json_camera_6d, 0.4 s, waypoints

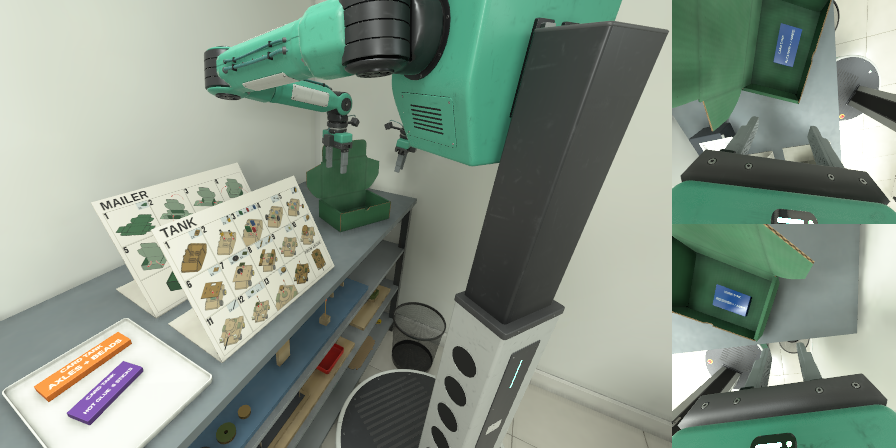R 255 -227 1243, -16 84 51, 46 -40 80, 37. L 1 -200 1079, -3 89 45, 59 38 -71, 73. Base. Camera 547, 3 -89 -45
{"right": {"position": [0.255, -0.227, 1.243], "rotation": [-0.876, -0.358, 0.323, 0.456, -0.399, 0.796], "gripper": 0.037}, "left": {"position": [0.001, -0.200, 1.079], "rotation": [0.803, -0.248, 0.541, 0.595, 0.376, -0.710], "gripper": 0.073}, "base": [0.000, 0.000, 0.000]}

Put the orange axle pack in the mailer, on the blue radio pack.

{"right": {"position": [0.255, -0.227, 1.243], "rotation": [-0.876, -0.358, 0.323, 0.456, -0.400, 0.795], "gripper": 0.037}, "left": {"position": [-0.111, -0.222, 0.956], "rotation": [0.757, -0.267, 0.596, 0.653, 0.351, -0.671], "gripper": 0.073}, "base": [0.000, 0.000, 0.000]}
